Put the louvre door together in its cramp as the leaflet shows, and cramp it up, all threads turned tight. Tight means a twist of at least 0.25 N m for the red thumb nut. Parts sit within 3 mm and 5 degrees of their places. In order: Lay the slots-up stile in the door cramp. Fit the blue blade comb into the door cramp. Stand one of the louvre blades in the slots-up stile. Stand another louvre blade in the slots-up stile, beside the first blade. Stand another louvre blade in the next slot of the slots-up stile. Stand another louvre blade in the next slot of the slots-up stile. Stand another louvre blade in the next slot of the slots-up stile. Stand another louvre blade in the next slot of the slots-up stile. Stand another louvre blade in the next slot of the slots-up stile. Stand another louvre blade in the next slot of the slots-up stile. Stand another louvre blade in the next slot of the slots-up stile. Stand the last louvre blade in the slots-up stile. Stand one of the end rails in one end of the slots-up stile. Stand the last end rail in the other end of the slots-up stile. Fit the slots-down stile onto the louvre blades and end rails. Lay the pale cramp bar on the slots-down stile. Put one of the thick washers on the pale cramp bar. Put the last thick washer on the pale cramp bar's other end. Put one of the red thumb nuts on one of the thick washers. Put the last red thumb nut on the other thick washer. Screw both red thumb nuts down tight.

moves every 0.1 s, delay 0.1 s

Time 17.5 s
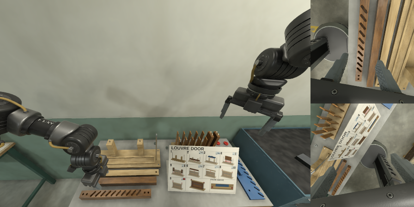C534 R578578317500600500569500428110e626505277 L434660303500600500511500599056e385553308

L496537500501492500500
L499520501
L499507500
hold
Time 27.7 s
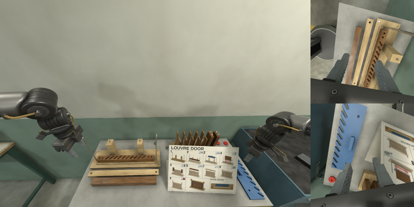C534 R639663329500600499411499455041e649564277 L404627324500600501500499600052e362538285

R516561513501533500500
R507550511501523500500
R502536507501512500500 L499500501
R499518503
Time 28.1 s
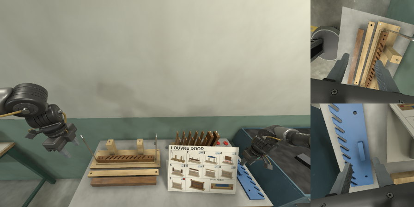C534 R647686331500600499400500496041e643575286 L402623322500600500500500600052e360536281

hold
R499500500
hold
hold
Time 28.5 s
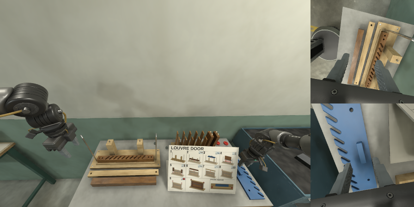C534 R647691333500600500400500499041e642578288 L402623322500600500500500600052e360536281

hold
R501510500
R501520500
R501532499
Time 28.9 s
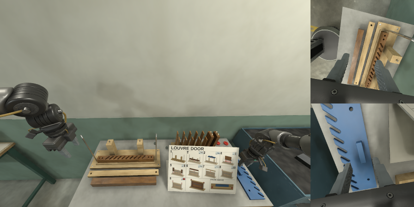C534 R647692333500600500400500499041e641579288 L402623322500600500500500600052e360536281

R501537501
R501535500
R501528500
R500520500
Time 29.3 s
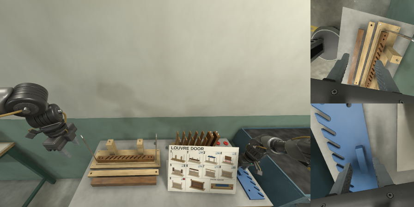C534 R647705333500600500400500499041e636588292 L402623322500600500500500600052e360536281

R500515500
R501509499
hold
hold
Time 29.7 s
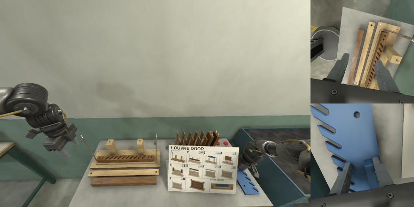C534 R647711333499600500400499499042e633594294 L402623322500600500500500600052e360536281

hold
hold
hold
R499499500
